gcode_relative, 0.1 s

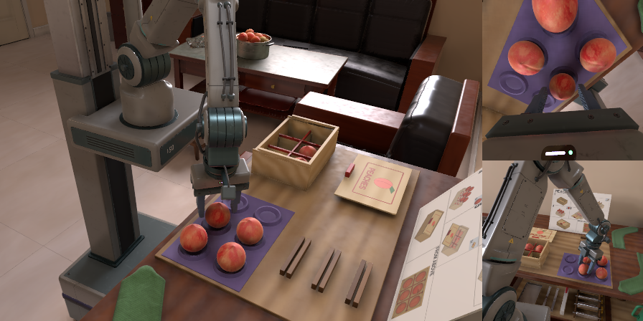R 410 -251 837, -12 14 -98, -76 -65 0, 61. Camera 718 -858 1401, -33 77 -54, 91 41 4

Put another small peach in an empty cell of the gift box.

G4 P0
